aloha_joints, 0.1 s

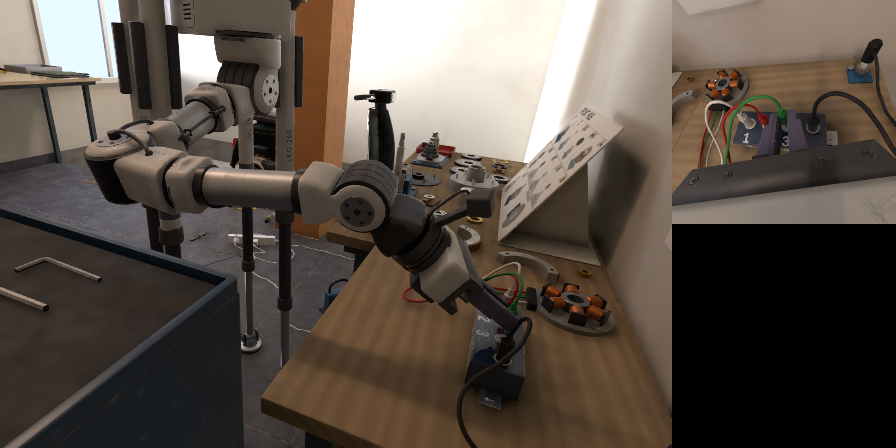R joints 57 75 -86 97 -92 43 -15, 879 59 76, 53 61 -58, 75 -66 0, 11. Torso joints 585. Base. Camera 1088 -351 356, -74 53 -40, 56 83 7
[1.002, 1.315, -1.494, 1.699, -1.602, 0.748, -0.259, 0.10, 0.585, 0.000, 0.000, 0.000]

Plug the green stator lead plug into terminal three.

[1.006, 1.309, -1.500, 1.700, -1.606, 0.744, -0.263, 0.00, 0.585, 0.000, 0.000, 0.000]
